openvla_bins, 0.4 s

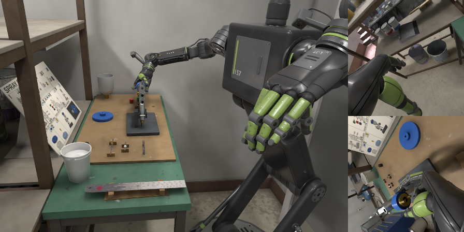R -157 -141 1204, 17 39 -90, -55 80 25, 15, tips -5 25 124, 35 66 125, 7 44 69, -10 42 62, -22 41 56. L 169 28 410, -4 92 40, 92 -12 37, 96, tips 15 12 123, 21 -106 124, 4 -106 125, -13 -107 122, -28 -104 102. Base. Camera 534, 4 -92 -40

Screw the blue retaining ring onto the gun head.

128 128 128 128 128 128 0 135 131 128 124 124 127 128 128 128 128 128 128 128 128 128 128 128 128 128 128 128 255 128 128 128 128 128 128 128 128 128 128 128 128 128 128 128 128 128 128
